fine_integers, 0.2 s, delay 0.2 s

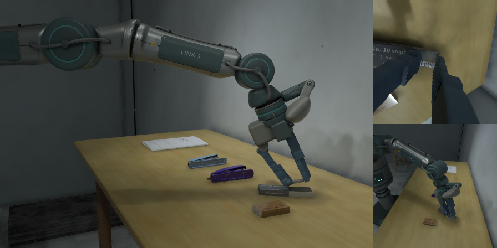R 877 279 42, 43 9 -90, 88 18 44, 23. Camera 897 -494 285, -34 92 -17, 94 35 0
87735,27901,4238,17834,21752,5067,2252

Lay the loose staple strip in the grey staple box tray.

87724,27949,3471,17832,21751,5068,2002
